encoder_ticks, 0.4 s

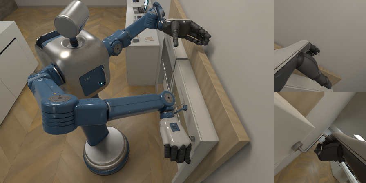R joints 115 10 -116 92 -131 98 -72, 872 -49 1544, 42 -39 -82, 73 -40 56, 0, tips 49 92 145, 29 59 90, 8 59 91, -14 54 83, -31 53 77. L joints 8 100 31 142 48 -66 154, 604 348 1853, 84 -52 -15, -53 -84 -9, 136, tips 21 15 175, 30 -148 177, 6 -149 178, -18 -150 173, -40 -147 146. Torso joints 733. Camera 904 -344 2265, -46 48 -74, 72 69 0
3359,2163,727,3092,561,3167,1226,0,49,92,145,29,59,90,8,59,91,-14,54,83,-31,53,77,2136,3186,2402,3667,2594,1295,3797,136,21,15,175,30,-148,177,6,-149,178,-18,-150,173,-40,-147,146,733

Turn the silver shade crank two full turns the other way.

3307,2165,688,3085,515,3142,1270,0,48,93,144,29,59,90,8,57,91,-14,54,83,-31,54,77,2136,3185,2402,3665,2594,1296,3795,136,21,15,175,30,-148,177,6,-149,178,-18,-150,173,-40,-147,146,733
